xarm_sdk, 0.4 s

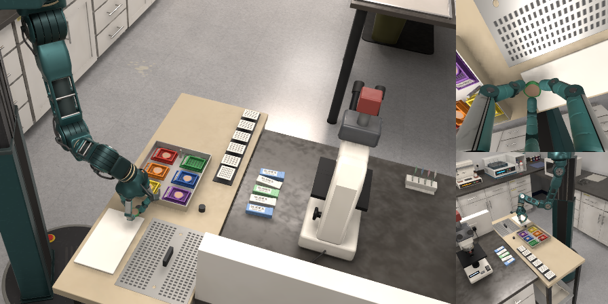R 282 -315 946, 0 0 -100, -99 -15 0, 29, tips 0 -22 152, 20 11 152, -20 12 152. Base. Camera 240 -1376 2136, 22 72 -66, 97 -22 8
arm.set_servo_cartesian([282.1, -315.5, 946.5, -179.8, -0.3, -81.6])
arm.set_gripper_position(167)
arm.move_thumb(0.0, -21.9, 152.4)
arm.move_index(19.8, 11.5, 151.9)
arm.move_middle(-20.4, 11.8, 151.8)
base.move(0.0, 0.0, 0.0)

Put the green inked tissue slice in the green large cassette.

arm.set_servo_cartesian([347.8, -251.0, 956.5, -179.9, -0.3, -81.1])
arm.set_gripper_position(80)
arm.move_thumb(0.0, -17.1, 150.8)
arm.move_index(13.8, 8.0, 149.6)
arm.move_middle(-14.3, 8.3, 149.5)
